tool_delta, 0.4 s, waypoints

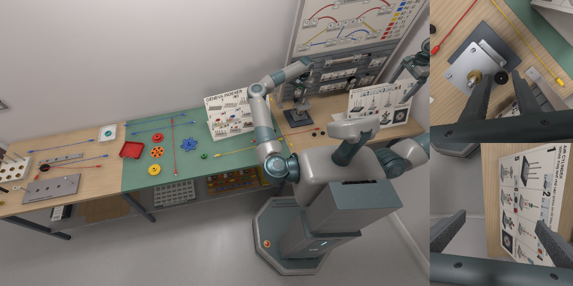R 900 845 880, 0 100 0, -2 0 100, 128. L 448 1027 1049, 0 100 0, -90 0 44, 38. Base. Camera 1192, -7 82 57, 100 8 0

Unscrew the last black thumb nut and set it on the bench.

R500500500 L500500509500500500500 B500500500
